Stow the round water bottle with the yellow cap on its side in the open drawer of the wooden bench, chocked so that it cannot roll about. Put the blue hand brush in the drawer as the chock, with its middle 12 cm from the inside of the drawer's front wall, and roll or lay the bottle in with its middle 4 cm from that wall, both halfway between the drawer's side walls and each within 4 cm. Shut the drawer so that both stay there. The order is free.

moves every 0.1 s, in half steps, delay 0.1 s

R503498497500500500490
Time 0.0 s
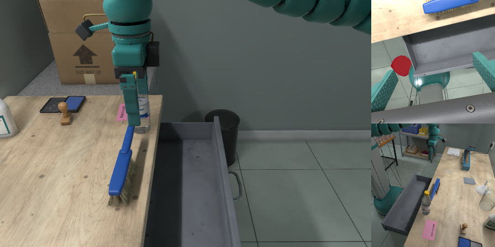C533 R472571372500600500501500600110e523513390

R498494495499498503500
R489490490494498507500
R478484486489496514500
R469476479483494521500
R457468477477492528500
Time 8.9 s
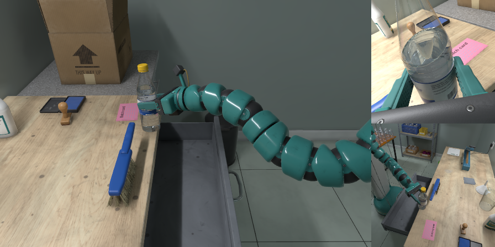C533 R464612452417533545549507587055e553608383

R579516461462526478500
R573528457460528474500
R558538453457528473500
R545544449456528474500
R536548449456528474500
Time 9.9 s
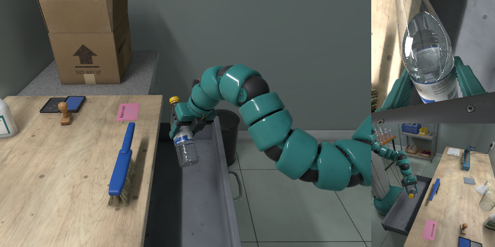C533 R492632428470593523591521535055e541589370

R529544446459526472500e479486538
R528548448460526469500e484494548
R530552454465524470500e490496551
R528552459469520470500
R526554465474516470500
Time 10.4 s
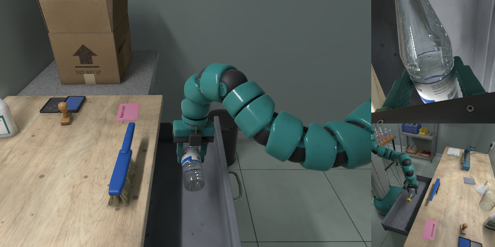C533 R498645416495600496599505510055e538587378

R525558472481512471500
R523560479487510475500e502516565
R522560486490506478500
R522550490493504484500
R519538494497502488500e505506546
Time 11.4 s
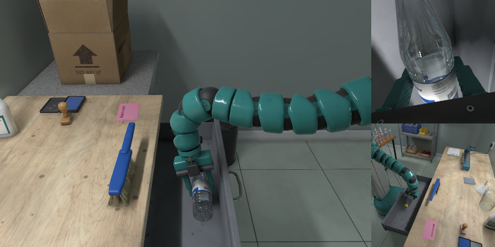C533 R507669410525594479597474499055e539591402

hold
R501496497
R504500498
R508502499
R510504498
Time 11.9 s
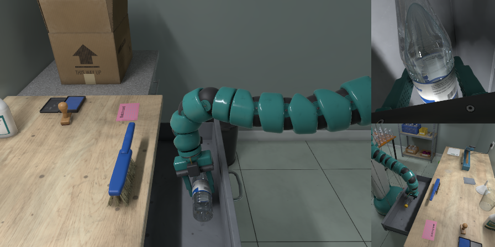C533 R507670410525594479597474499055e539592402

R510504498
R510504498
R509504496
R507506497
R505506498
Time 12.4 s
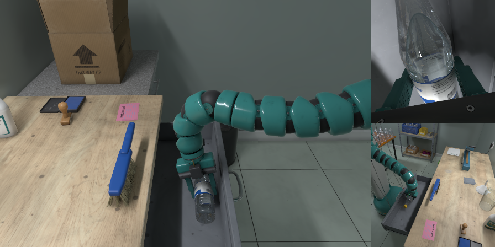C533 R509672410525594479597474499055e540593401

R504506498
R502506499
R502496499
hold
hold
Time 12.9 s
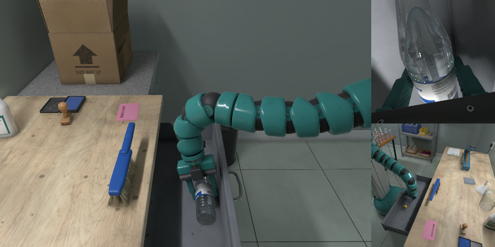C533 R509673410525594479597474499055e540594401

hold
hold
hold
R503498497500500500514
hold
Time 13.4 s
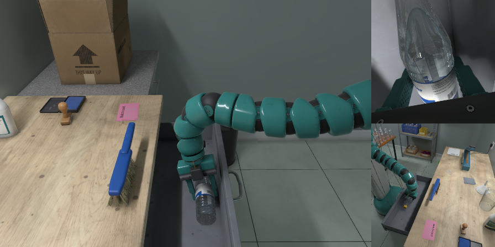C533 R509673410525594479597474499055e540594401

hold
R502498499
hold
hold
hold
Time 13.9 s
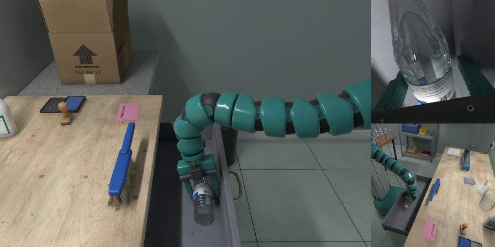C533 R509673410525594479597474499069e540594401

R502492499
R500488500
R496476502
R493464505501500502500
R487452506502500505500
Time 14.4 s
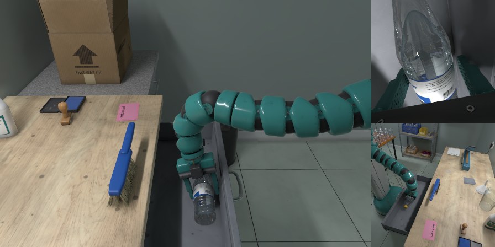C533 R508670410525594479597474499069e540592401

R481444506504500509500
R474438501505500515500
R469438498507500521500
R465436496509502526500
R466440491508502529500
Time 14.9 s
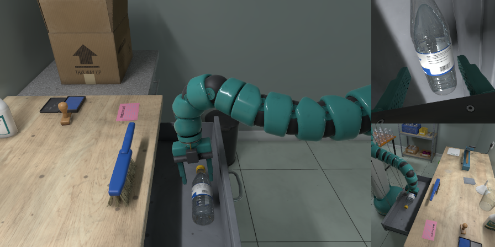C533 R502657411514597482599486498069e539586393

R466434491508502529500
R465428489510500528500
R459418487511500530500
R455410487512500532500
R450408485512502532500
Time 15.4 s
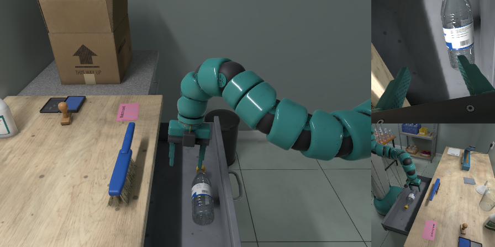C533 R491636409484598490599516497069e538577373

R440414483512502532500
R429426483511500530500
R419442481509500526500
R416458483508500523500
R421472485506500519500
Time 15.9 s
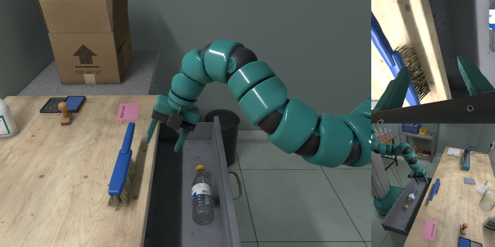C533 R476618405461592498592539498069e537573367

R436482484505500515500
R454486490503500512500
R474492492501500508500
R489496496
Re489538509
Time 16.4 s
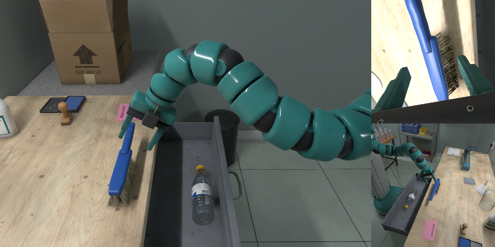C533 R460614402450587501587550499069e535573368

R501498497
R499492498
hold
R502496499
R499500498
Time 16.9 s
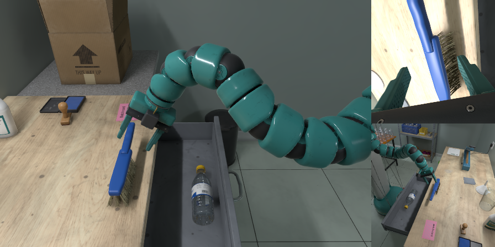C533 R460614402450587501587550499069e533577369

R495506498
R491516500
R486528498
R481536497500498500500
R477542497
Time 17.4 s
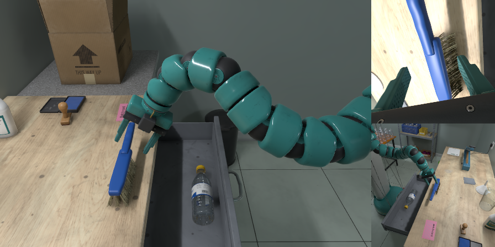C533 R458618402450586501586550499069e533579371

R476540500
R481536495
R488524497
R491514495
R497508497
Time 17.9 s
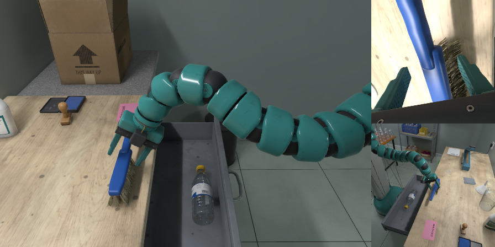C533 R452629402450587500587550500069e532584376

hold
hold
hold
R504496498500500500460
R502496499500500500460
R501498497500500500460
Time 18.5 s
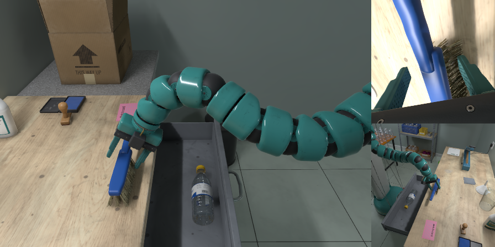C533 R451629402450587500587550500069e532584376

hold
R503498497500500500460
R504498498500500500461
hold
hold
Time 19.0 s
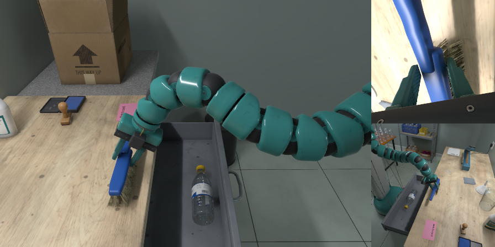C533 R451629402450587500587550500038e532584376

R504494498
R507490497
R514482498
R526474499
R542470501
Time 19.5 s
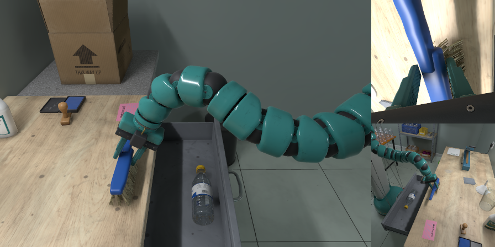C533 R454627402450587500587550500038e533584374

R559472505
R577484510
R590494515
R591506517e537514475
R584522517
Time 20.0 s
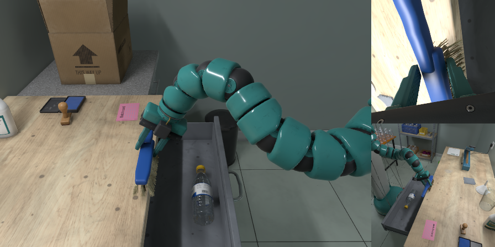C533 R469623405449586500586551500038e539585367

R569540518
R548558516
R532576514
R517588510
R508590508
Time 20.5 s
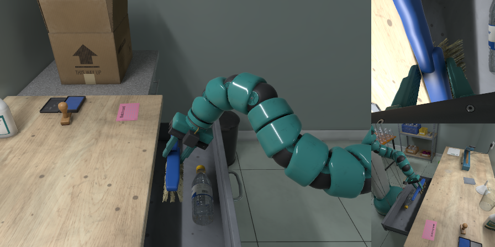C533 R485636409450587500587550500038e548593365

R504588505
R503576503501502502500
R506566499
R505556498
R504542500
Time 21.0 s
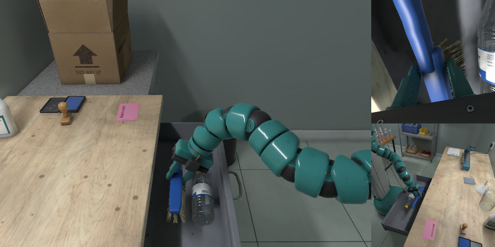C533 R486660411450587501587550499038e554607368

R504528500
R505518498
R504510498
R502504499
R502500499
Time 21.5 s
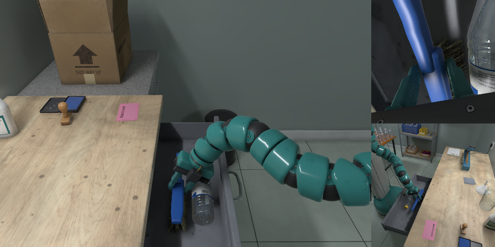C533 R487668411450587501587550499038e555610368

hold
hold
hold
R500498500500500500510
hold
hold
